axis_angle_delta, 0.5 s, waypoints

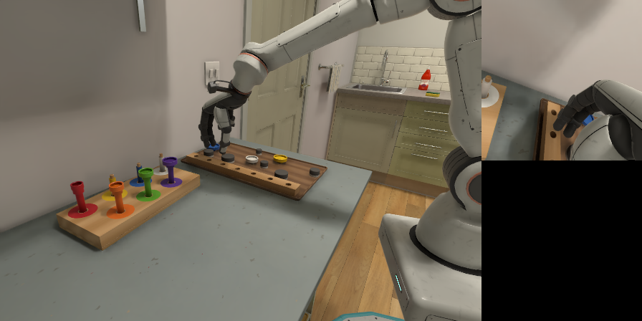R 690 -171 957, 3 -1 -100, 79 -61 3, 52, tips 21 30 176, 34 103 178, 9 104 177, -14 57 93, -30 55 84. Base. Camera 405 593 1248, 24 -89 -39, -96 -27 3

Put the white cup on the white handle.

position: -8.9 -10.9 -4.2; rotation: -0.02 0.03 -1.00 19.2; gripper: 5.2; thumb: 0.0 0.0 0.0; middle: 0.0 0.0 0.0; ring: 0.0 0.0 0.0; little: 0.0 0.0 0.0
base: 0.0 0.0 0.0
